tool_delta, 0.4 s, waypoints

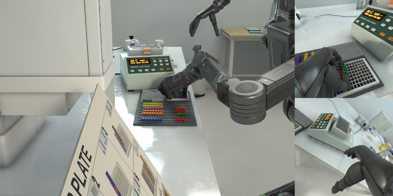R 266 221 1631, 0 100 0, -100 0 4, 96, tips 15 -12 123, 21 106 124, 4 106 125, -13 107 122, -28 104 102. L 94 411 1292, 2 83 56, 100 0 -3, 19, tips 17 -22 106, 17 -69 108, 6 -43 70, -10 -41 62, -22 -40 56. Base. Camera 1280, 0 31 95, 100 1 0

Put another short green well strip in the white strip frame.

R500500500t500500500 L499500503500500500498t500500500i500502499m500500500r500500500l500500500 B500500500
